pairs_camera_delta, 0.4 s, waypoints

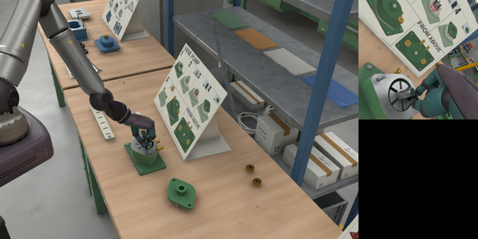R -115 85 1327, 16 90 41, 94 -26 21, 0, tips 15 37 124, 17 51 126, 6 44 68, -10 41 61, -22 40 55. Base. Camera 927, 1 -81 -59

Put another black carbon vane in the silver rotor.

position x=+0 y=+5 z=+4 thumb thumb_x=+1 thumb_y=+2 thumb_z=+0 index index_x=+0 index_y=-1 index_z=+0 middle middle_x=+0 middle_y=+0 middle_z=+0 ring ring_x=+1 ring_y=-1 ring_z=+1 little little_x=+1 little_y=-1 little_z=+1 | base forward=+0 left=+0 turn_left=+0.0
